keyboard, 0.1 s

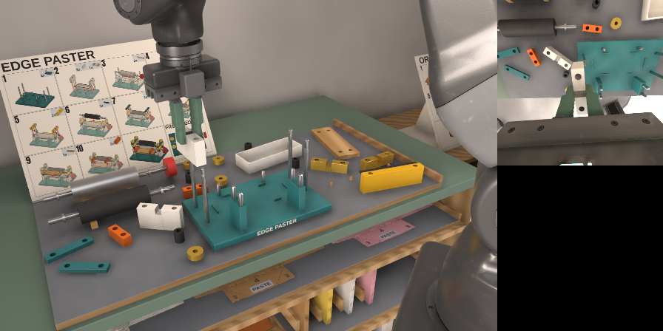R -109 304 675, 0 100 0, 85 0 52, 18. Base. Camera 1319, -2 48 88, 100 4 0

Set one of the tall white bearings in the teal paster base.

> d1 f4 w2 e1 x18
